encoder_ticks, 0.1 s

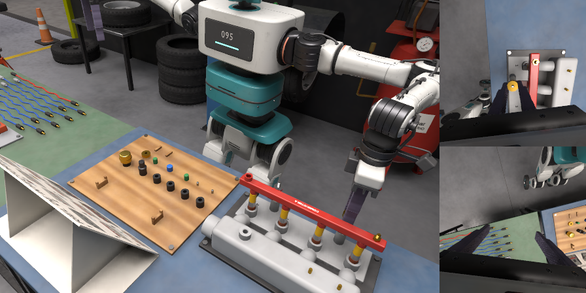R joints 163 75 -134 97 -70 115 -145, 349 -460 308, 0 0 -100, 26 97 0, 128. L joints 82 98 -78 101 92 -94 -71, 328 552 115, 0 0 -100, 96 27 0, 27. Torso joints 390. Base. Camera 897 636 651, -61 -53 -60, -67 74 4
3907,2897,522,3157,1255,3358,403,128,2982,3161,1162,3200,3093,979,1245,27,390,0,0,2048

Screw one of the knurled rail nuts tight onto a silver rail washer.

3907,2896,523,3156,1256,3358,403,128,3003,3160,1148,3196,3091,973,941,0,389,0,0,2048
